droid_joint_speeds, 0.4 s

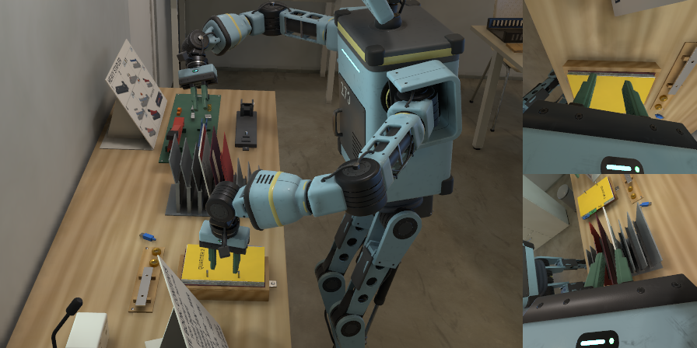R joints 94 55 -94 88 -47 62 -50, 489 -207 1073, -1 74 -67, 94 -23 -27, 18. L joints 84 55 -95 83 -87 70 -84, 478 360 907, -2 -15 -99, 94 -35 3, 45. Torso joints 518. Base. Camera 633 1624 1916, -16 -85 -51, -99 16 4

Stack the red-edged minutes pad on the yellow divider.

[-0.04, 0.09, -0.02, -0.11, -0.15, 0.24, -0.36, 0.83, 0.00, 0.00, 0.00, 0.00, 0.00, 0.00, 0.00, 0.59, -0.001, 0.000, 0.000, 0.000]
